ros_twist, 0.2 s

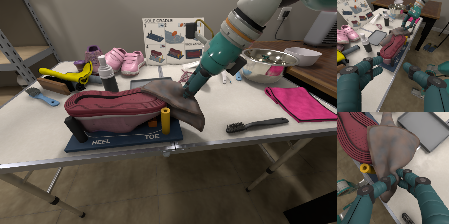R 461 -86 114, 26 39 -88, 83 -55 0, 0, tips 0 -1 145, 12 11 150, -12 16 143. L 360 309 274, 37 -73 -58, -89 -45 -1, 40, tips 0 29 146, 12 -28 147, -12 -28 146. Base. Head -6 41. Camera 189 -9 296, 75 -8 -66, -10 -99 0

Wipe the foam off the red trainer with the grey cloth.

right_twist: {linear: {x: -0.008, y: -0.030, z: 0.050}, angular: {x: 0.00, y: 0.00, z: 0.00}}
right_gripper: {position: 0.001}
right_thumb: {thumb_x: 0.000, thumb_y: 0.000, thumb_z: 0.000}
right_index: {index_x: 0.000, index_y: 0.000, index_z: 0.000}
right_middle: {middle_x: 0.000, middle_y: 0.000, middle_z: 0.000}
left_twist: {linear: {x: 0.000, y: 0.000, z: 0.000}, angular: {x: 0.00, y: 0.00, z: 0.00}}
left_gripper: {position: 0.040}
left_thumb: {thumb_x: 0.000, thumb_y: 0.000, thumb_z: 0.000}
left_index: {index_x: 0.000, index_y: 0.000, index_z: 0.000}
left_middle: {middle_x: 0.000, middle_y: 0.000, middle_z: 0.000}
cmd_vel: {linear: {x: 0.000, y: 0.000}, angular: {z: 0.00}}
head: {pan: 0.00, tilt: 0.00}
